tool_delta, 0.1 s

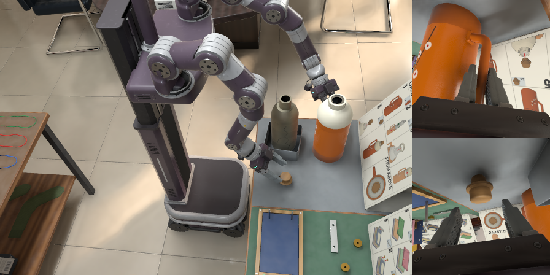R 110 1266 784, 70 67 -24, 31 1 95, 69. L 349 1213 1007, 35 62 -70, 89 1 46, 20. Base. Camera 1344, -11 79 61, 99 13 0

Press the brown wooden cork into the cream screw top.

R500500502500500500500 L500500501500500500488 B500500500
